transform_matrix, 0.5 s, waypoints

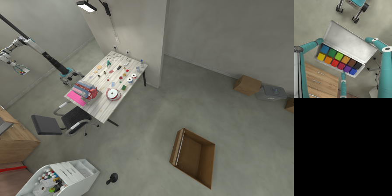R 504 78 980, 0 0 -100, 0 100 0, 147, tips 0 -75 201, 70 42 200, -71 43 200. Base. Camera 491 2839 2297, -37 -26 -89, -47 88 -5
matrix: -1.000 0.002 -0.003 0.504 0.002 1.000 -0.003 0.078 0.003 -0.003 -1.000 0.980; gripper: 0.147; thumb: 0.000 -0.075 0.201; index: 0.070 0.042 0.200; middle: -0.071 0.043 0.200
base: 0.000 0.000 0.000

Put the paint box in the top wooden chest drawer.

matrix: -1.000 0.002 -0.001 0.504 0.002 1.000 -0.002 0.077 0.001 -0.002 -1.000 0.980; gripper: 0.132; thumb: -0.002 -0.068 0.202; index: 0.044 0.034 0.203; middle: -0.041 0.032 0.203
base: 0.091 0.001 0.002
